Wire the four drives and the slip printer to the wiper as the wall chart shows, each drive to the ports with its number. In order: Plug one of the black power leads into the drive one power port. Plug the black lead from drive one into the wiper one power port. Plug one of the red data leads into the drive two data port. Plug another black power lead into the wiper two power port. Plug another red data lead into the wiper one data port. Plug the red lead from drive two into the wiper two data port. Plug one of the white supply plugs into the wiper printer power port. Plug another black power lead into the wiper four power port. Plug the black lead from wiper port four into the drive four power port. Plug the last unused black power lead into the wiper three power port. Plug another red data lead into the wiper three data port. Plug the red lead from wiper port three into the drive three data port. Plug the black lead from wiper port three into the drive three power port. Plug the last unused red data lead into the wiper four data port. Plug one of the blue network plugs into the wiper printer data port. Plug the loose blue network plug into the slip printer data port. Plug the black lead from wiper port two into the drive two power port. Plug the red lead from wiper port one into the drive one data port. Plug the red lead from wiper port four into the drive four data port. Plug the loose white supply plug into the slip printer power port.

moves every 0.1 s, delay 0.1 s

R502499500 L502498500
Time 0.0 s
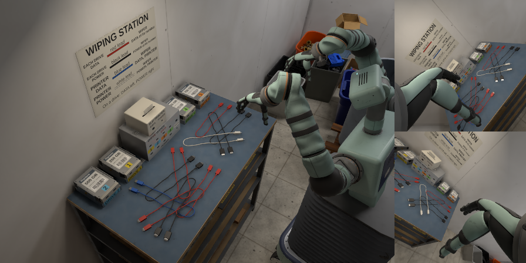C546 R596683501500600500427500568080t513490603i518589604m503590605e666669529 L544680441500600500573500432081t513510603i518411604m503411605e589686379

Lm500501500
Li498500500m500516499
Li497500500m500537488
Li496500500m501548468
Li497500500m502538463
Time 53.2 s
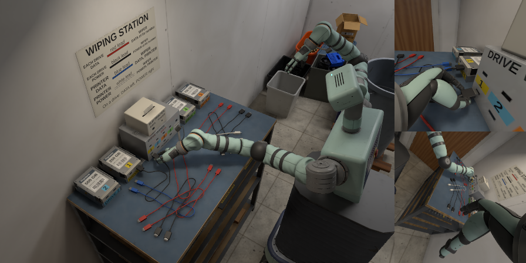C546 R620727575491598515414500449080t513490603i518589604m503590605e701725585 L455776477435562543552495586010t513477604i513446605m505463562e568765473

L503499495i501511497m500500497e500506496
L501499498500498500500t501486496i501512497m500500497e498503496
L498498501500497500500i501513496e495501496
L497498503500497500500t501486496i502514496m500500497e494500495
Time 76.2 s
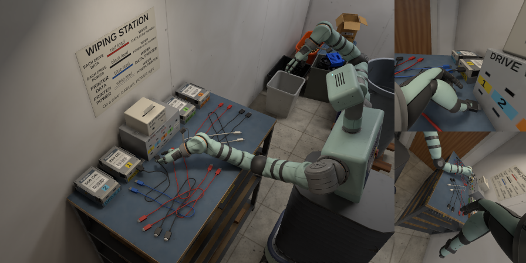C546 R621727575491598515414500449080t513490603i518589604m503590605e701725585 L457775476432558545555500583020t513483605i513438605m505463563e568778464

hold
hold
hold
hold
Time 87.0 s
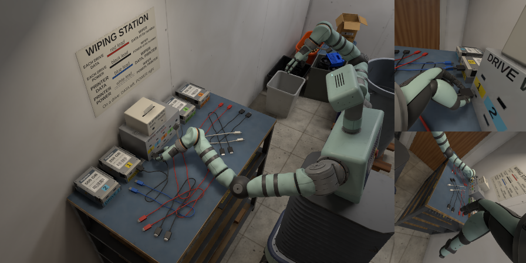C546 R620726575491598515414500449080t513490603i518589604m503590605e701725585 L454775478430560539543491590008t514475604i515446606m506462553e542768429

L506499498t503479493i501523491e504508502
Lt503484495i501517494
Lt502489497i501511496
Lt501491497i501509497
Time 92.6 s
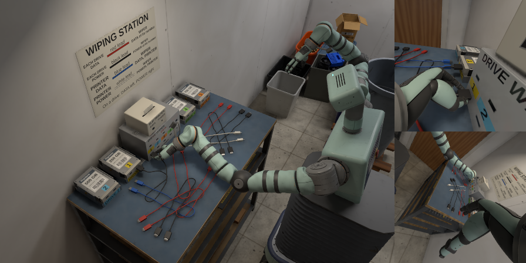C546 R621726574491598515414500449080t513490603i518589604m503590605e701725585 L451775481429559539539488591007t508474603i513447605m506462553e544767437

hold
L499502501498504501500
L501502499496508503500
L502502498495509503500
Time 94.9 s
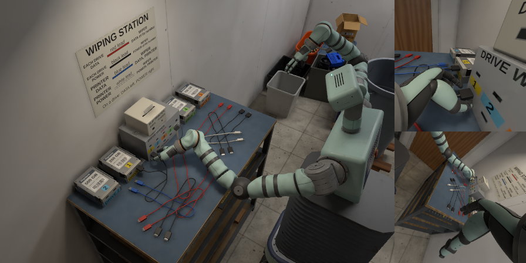C546 R620726575491598515414500449080t513490603i518589604m503590605e701725585 L452776480432560543551497586025t512487604i513434606m506463557e544770430

Lm500500504
Lm500501504
Lt500499500
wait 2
R502497498 L502497499
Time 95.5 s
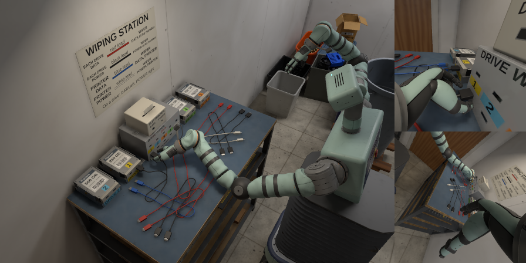C546 R620726575491598515414500449080t513490603i518589604m503590605e701725585 L452776480432560543551497586024t512486604i513435606m506464562e544770430

R502492498e505488497 L502491498501500501500e507498509
R503485498e509475493 L502482498e512492515
R504478497501500501500e509469493 L502475498e513481517
R503474497e505470495 L502473498e513476517
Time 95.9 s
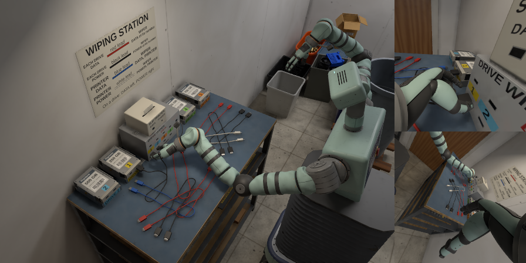C546 R621719574491598516414500449080t513490603i518589604m503590605e705716583 L452767480432559544552496586024t512486604i513435606m506464562e548767435

R502474499e501473497 L502475499e511472514
R501477500e499478498 L501478499e510471511
R500479499e499480499 L500479499e508470509
R500480499e499481499 L500480500e507470507
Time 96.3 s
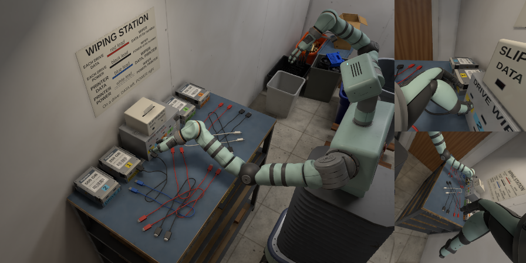C546 R621710574491598516414500448080t513490603i518589604m503590605e706704581 L452758480432559544552496586024t512486604i513435606m506464562e552755439

R500480499e498482499 L501481499e506471507
R500482499e499483499 L501483498e506472505
R500481499e498483499 L501482498e505470505
R500481499e498482500 L501481499e505468505
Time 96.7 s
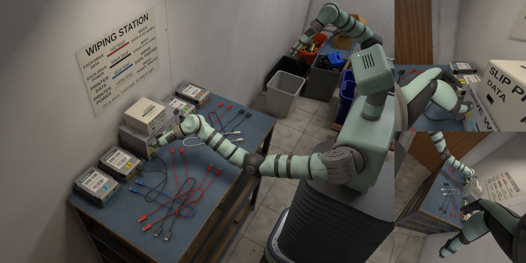C546 R621702574491598516414500448080t513490603i518589604m503590605e706696581 L452750480432559543551497586024t512486604i513435606m506464562e555743442

R500480499500500500500e498481499 L501481499e505467506
R500481499e498480499 L501482499e505466506
R499486499e500481499 L501487499e504465505
R499492499500500500500e500488499 Le502477504
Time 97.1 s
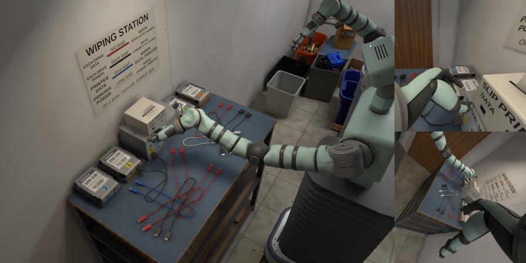C546 R621694575491598516414500448080t513490603i518589604m503590605e706687580 L452743480432559543551497586024t512486604i513435606m506464562e558729444

R500498499 L501499499500500499500
hold
hold
R501497498500500500500
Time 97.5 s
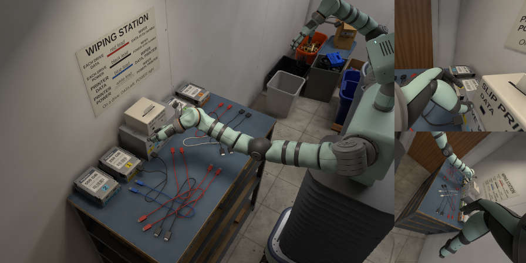C546 R620694575491598515414500448080t513490603i518589604m503590605e706686580 L452744480432559543551496586024t512486604i513435606m506464562e558727444

hold
hold
Le495497493
Le492495488
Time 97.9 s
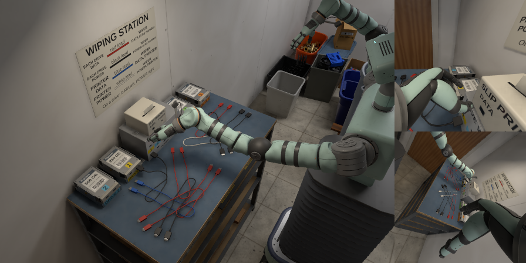C546 R621694575491598515414500448080t513490603i518589604m503590605e706686580 L452743480432559543551496586024t512486604i513435606m506464562e557727443

R500498499 Le492494488
L500498497500500500500e492492489
Le492491489
Le493490490
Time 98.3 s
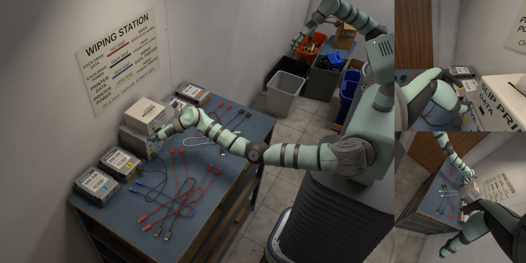C546 R620694575491598515414500448080t513490603i518589604m503590605e706686580 L452743480432559543551497586024t512486604i513435606m506464562e554724437

Le493488492
hold
hold
hold
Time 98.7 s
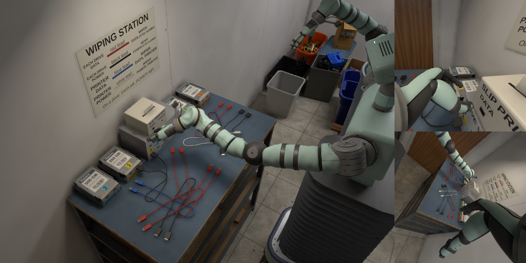C546 R620694575491598515414500448080t513490603i518589604m503590605e706686580 L452743480432559543551497586024t512486604i513435606m506464562e552722435

L511504494499507499500t500499500i500502499e498515475
L520510490499515499500t500495500i500505499e498529453
L523517490498522499500i500505500e502528448
L522523492497528498500t501491499i501509499m500500499
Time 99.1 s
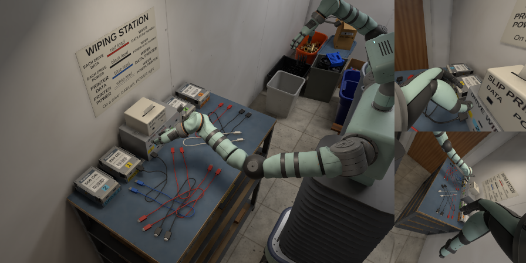C546 R620694575491598515414500448080t513490603i518589604m503590605e706686580 L459748478442561554567498574019t513483604i513439605m506464562e551731418

L520527496497531498500t500499500i500500501m499500500
L519528498497533499500t501491498i501509498m500500499
L518529499497532499500t499502501i499498501m500500501
L516528499497529499500t500502501
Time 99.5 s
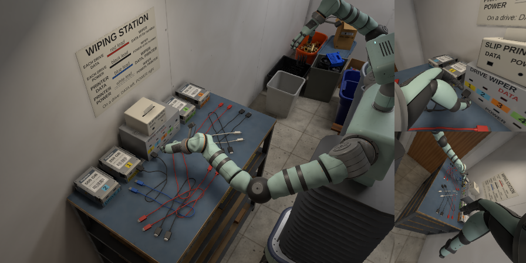C546 R620694575491598515414500448080t513490603i518589604m503590605e706686580 L469763478477566571595499531011t513478604i513444605m505464562e553735401

L512526499498524500500i499495501
L507522498499517500500t500502500e497492495
L504511498500509500500e497494499
L502502498e499497501
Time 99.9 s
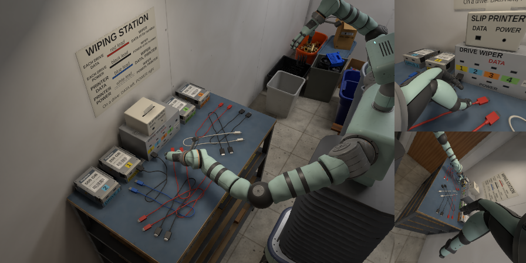C546 R620694575491598515414500448080t513490603i518589604m503590605e706686580 L472771478492567574599500511016t513481605i513440606m505464563e552732398

Le499499502
hold
L501499501
L500501509501500500500
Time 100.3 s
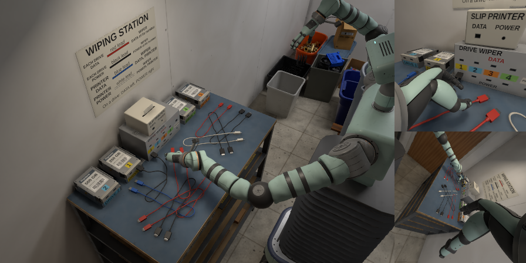C546 R620694575491598515414500448080t513490603i518589604m503590605e706686580 L472772478493567574599500510016t513481604i513440606m505464563e552732398

L499504517502501501500
L498507523502502501500
L498509525503501501500
L499513520
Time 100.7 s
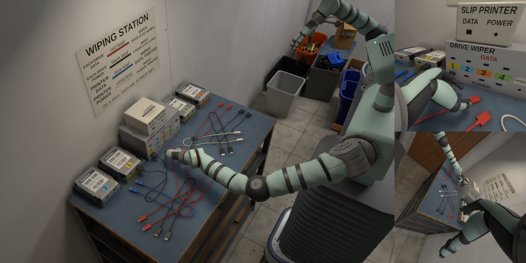C546 R620694575491598515414500448080t513490603i518589604m503590605e706686580 L471775487494565576600500508016t513481604i513440606m505464563e552734408

L500515513
L500514506500500500500
L500511501
L501505499
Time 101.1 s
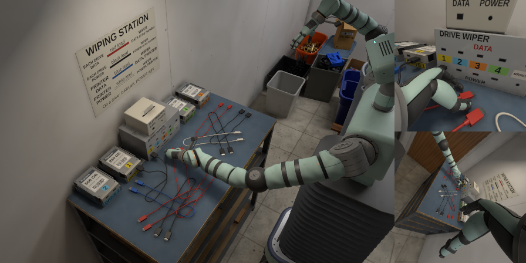C546 R620694575491598515414500448080t513490603i518589604m503590605e706686580 L470782491494564577600500508016t513481604i513440606m505464563e553735416

hold
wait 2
Lt499495500i500506500
Lt500490500
Lt499492500
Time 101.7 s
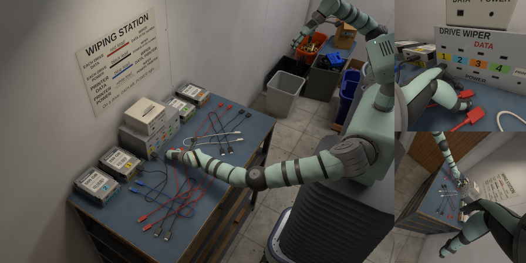C546 R621694575491598515414500448080t513490603i518589604m503590605e706686580 L470782491493564576600500508014t513479604i513441606m505464563e553735416

Lt499496500i500508499
Lt499498500i500506499
Lt500493498i501510497m500500499
Lt501484494i503516494m500500497
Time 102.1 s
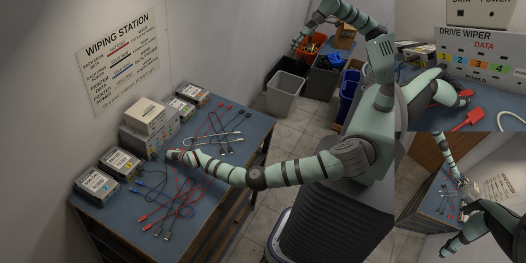C546 R620694575491598515414500448080t513490603i518589604m503590605e706686580 L470782491493564576600500508005t514473605i513448605m505464563e553735416

Lt502479491i504521491
Lt501482494i503516494m500500497
Lt500490497i502510497m500500497
Lt500488496i502512496
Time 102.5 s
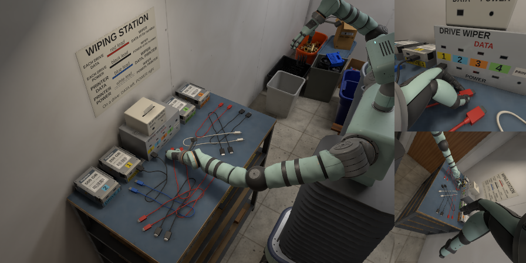C546 R620694575491598515414500448080t513490603i518589604m503590605e706686580 L470782491494564576600500508003t514472604i514449605m506464560e553735416

Lt499492497i500508497m500500497
Li500509497
L506493497t500491497i501510497m500500497
L514483491t500489496i502512496
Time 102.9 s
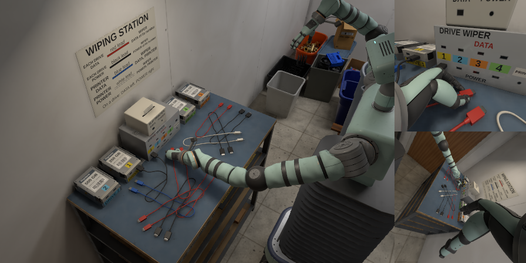C546 R620694575491598515414500448080t513490603i518589604m503590605e706686580 L470782491494564576600500508004t513472604i513448605m506464556e553735414

L523471483t501492498i502509498m500500498
L529461477t501490497i502511497m500499498
L530460471501497499500t501488496i502513496e507496449
L528465463500490499500t502485495i502515494e511498454
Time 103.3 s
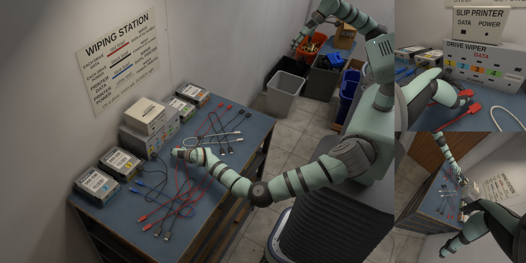C546 R620694574491598515414500448080t513490603i518589604m503590605e706686580 L482767481491564576599500511004t513472604i514449605m506463554e556737393

L521474460500482499500t502483494i502516493m500499499e515505465
L512484460500475499500t502481493i503518492
L506492462500471499500t502480492i503518492
L503496463500469499500
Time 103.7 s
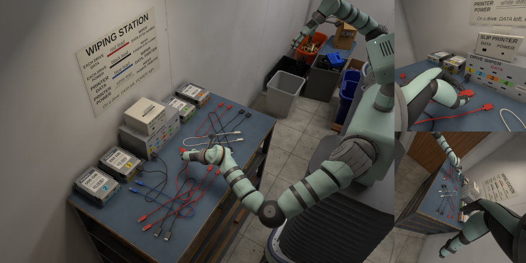C546 R621694575491598515414500448080t513490603i518589604m503590605e706686580 L487760465470565570592499540004t513472604i513449605m506462553e562741382

L502499463500469499500
L501500462500470499500e515528516
L501504465500475499500e519532520
L500510471500483499500e518526515
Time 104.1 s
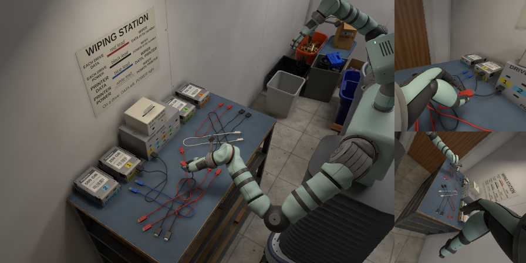C546 R620694575491598515414500448080t513490603i518589604m503590605e706686580 L486760447442565549563498578004t513472604i513449605m506462553e569753386

L500510480499490500500e513516509
L501506491
L501501498500499500500t502484494i503516494
Lt501490497i501510497
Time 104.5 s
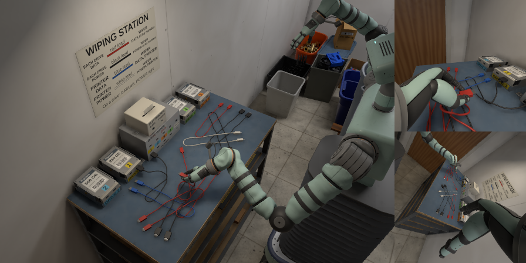C546 R620694575491598515414500448080t513490603i518589604m503590605e706686580 L486763441438565544556498583004t513472604i513449605m506462553e573757388

Lt501492498i501508498
hold
hold
L500499500
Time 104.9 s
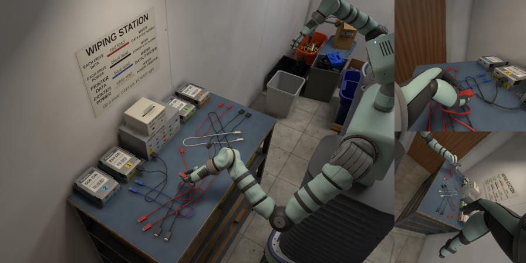C546 R620694575491598515414500448080t513490603i518589604m503590605e706686580 L486763442438565544556498583005t513472604i513448605m506462553e573757388

hold
hold
hold
B503503500
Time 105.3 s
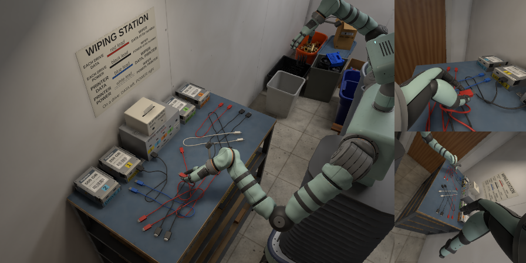C546 R620694575491598515414500448080t513490603i518589604m503590605e706686580 L486763442438565544556498583005t513472604i513448605m506462553e573757388

B510510500
B519520500
B527529500
B534537500
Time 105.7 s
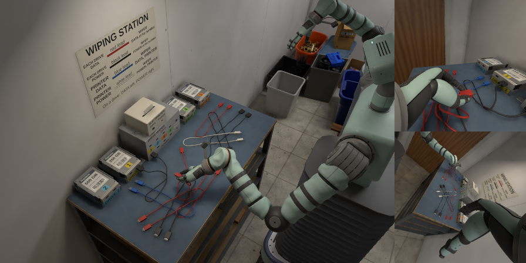C546 R611694573490598515414499448080t513490603i518589604m503590605e695686578 L476762440438565544556498583005t513472604i513448605m506462553e562756386

B539541500
B540542500
B538541500
B534536500
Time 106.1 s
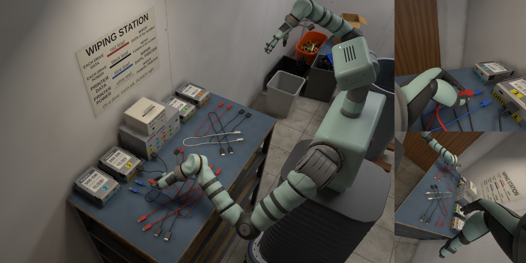C546 R584694567491598515414500448080t513490603i518589604m503590605e671686572 L449764434438565544556497583005t514472604i513448605m506462553e537757381

B527529500
B518520500
B509510500
hold
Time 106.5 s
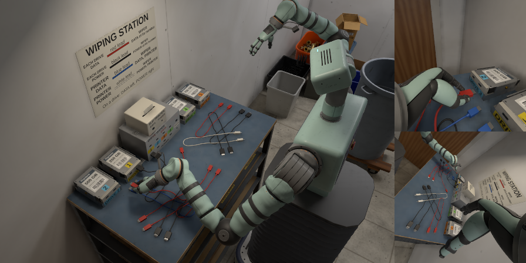C546 R571694563491598515414501448080t513490603i518589604m503590605e659685569 L437764430438565544556497583005t514472604i513448605m506462553e525757377

hold
hold
hold
hold
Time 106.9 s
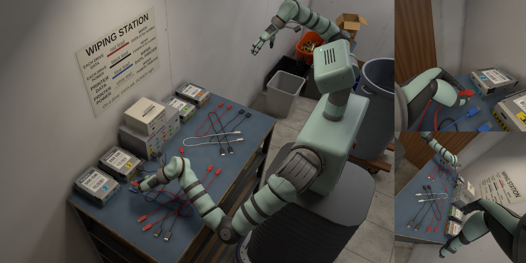C546 R574694564491598515414500449080t513490603i518589604m503590605e659686569 L439763431438565544556498583005t514472604i513448605m506462553e525757378

hold
hold
hold
hold
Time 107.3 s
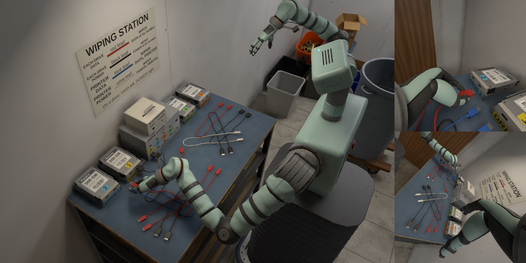C546 R573694564491598515414500448080t513490603i518589604m503590605e659686569 L438763431438565544556498583005t514472604i513448605m506462553e525757378

hold
hold
L494499489
L488499477
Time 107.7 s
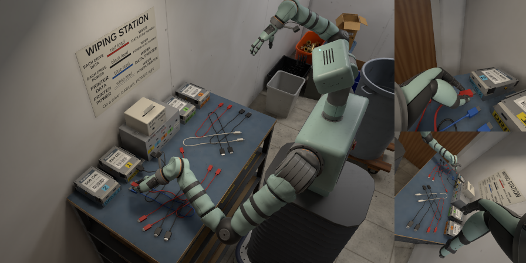C546 R573694564491598515414500448080t513490603i518589604m503590605e659686569 L437763429438565544556498583005t514472604i513448605m506462553e525756377

L480501469
L474505466e492484483
L469512477t501491497i502510497e488484494
L467518490t501488496i502512496e485489509
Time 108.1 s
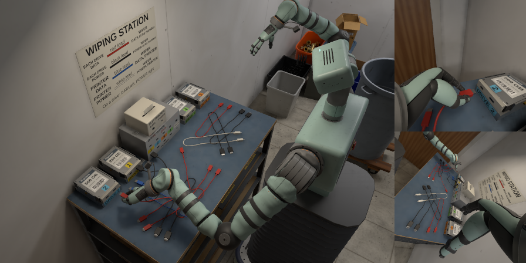C546 R573694564491598515414500448080t513490603i518589604m503590605e659686569 L425766418438565544556498583005t514472604i513448605m506462553e522750371

L473517501t501486495i503514495e486493516
L482513507t501484494i503516493
L492506506t501483493i503518492
Lt501481492i502519491
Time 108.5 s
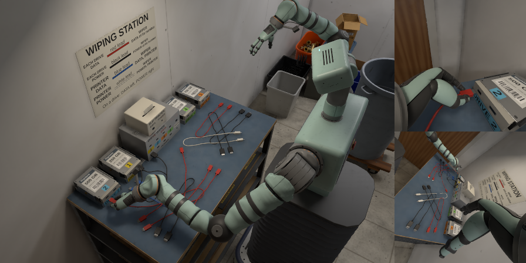C546 R573694564491598515414500448080t513490603i518589604m503590605e659686569 L416773419438565544556498583004t514472604i514449605m506462553e518748377

Lt501483494i502516494
Lt501490497i502509497
Lt500492498i501507498
L500499500500501500500
